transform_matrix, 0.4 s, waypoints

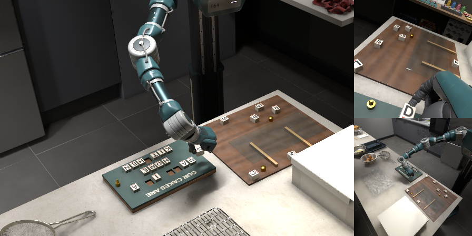R 537 -246 83, -29 -5 -96, -16 99 0, 13, tips 16 26 124, 16 64 125, 7 45 63, -10 43 56, -22 42 51. Base. Camera 1990 -693 1268, -80 21 -57, 30 95 -7
matrix: -0.943 -0.163 -0.290 0.537 -0.155 0.987 -0.051 -0.246 0.295 -0.003 -0.956 0.083; gripper: 0.013; thumb: 0.016 0.026 0.124; index: 0.016 0.064 0.125; middle: 0.007 0.045 0.063; ring: -0.010 0.043 0.056; little: -0.022 0.042 0.051
base: 0.000 0.000 0.000

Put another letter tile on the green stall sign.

matrix: -0.911 0.306 -0.276 0.537 0.292 0.952 0.090 -0.274 0.291 0.001 -0.957 0.083; gripper: 0.000; thumb: 0.017 0.040 0.120; index: 0.017 0.052 0.122; ring: -0.011 0.043 0.056; little: -0.022 0.042 0.050
